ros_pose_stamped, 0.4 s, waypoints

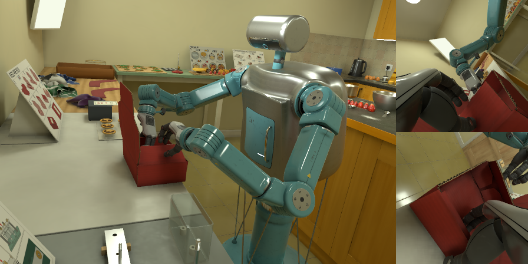R 583 -94 24, 34 -8 -94, -10 99 -12, 56, tips 15 11 124, 21 83 125, 4 83 125. L 540 83 111, 31 -56 -77, -4 80 -60, 32, tips 13 -24 124, 21 -70 125, 4 -70 125. Base. Camera 784 923 458, -36 -88 -31, -93 35 10
right_pose: {position: {x: 0.5833, y: -0.0939, z: 0.0238}, orientation: {x: -0.057, y: 0.983, z: -0.049, w: 0.168}}
right_gripper: {position: 0.0565}
right_thumb: {thumb_x: 0.0152, thumb_y: 0.0115, thumb_z: 0.1240}
right_index: {index_x: 0.0211, index_y: 0.0833, index_z: 0.1253}
right_middle: {middle_x: 0.0039, middle_y: 0.0826, middle_z: 0.1253}
left_pose: {position: {x: 0.5401, y: 0.0826, z: 0.1112}, orientation: {x: -0.067, y: 0.937, z: -0.311, w: 0.143}}
left_gripper: {position: 0.0317}
left_thumb: {thumb_x: 0.0134, thumb_y: -0.0236, thumb_z: 0.1244}
left_index: {index_x: 0.0210, index_y: -0.0702, index_z: 0.1250}
left_middle: {middle_x: 0.0039, middle_y: -0.0704, middle_z: 0.1248}
base: {forward: 0.0000, left: 0.0000, turn_left: 0.000}

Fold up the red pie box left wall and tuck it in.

right_pose: {position: {x: 0.5818, y: -0.0972, z: 0.0084}, orientation: {x: -0.063, y: 0.982, z: -0.067, w: 0.162}}
right_gripper: {position: 0.0589}
right_thumb: {thumb_x: 0.0153, thumb_y: 0.0113, thumb_z: 0.1240}
right_index: {index_x: 0.0261, index_y: 0.0864, index_z: 0.1262}
right_middle: {middle_x: 0.0039, middle_y: 0.0827, middle_z: 0.1253}
left_pose: {position: {x: 0.5413, y: 0.0854, z: 0.1032}, orientation: {x: -0.063, y: 0.948, z: -0.277, w: 0.145}}
left_gripper: {position: 0.0000}
left_thumb: {thumb_x: 0.0174, thumb_y: -0.0532, thumb_z: 0.1147}
left_index: {index_x: 0.0200, index_y: -0.0523, index_z: 0.1199}
left_middle: {middle_x: 0.0039, middle_y: -0.0611, middle_z: 0.1221}
base: {forward: 0.0000, left: -0.0004, turn_left: 0.000}
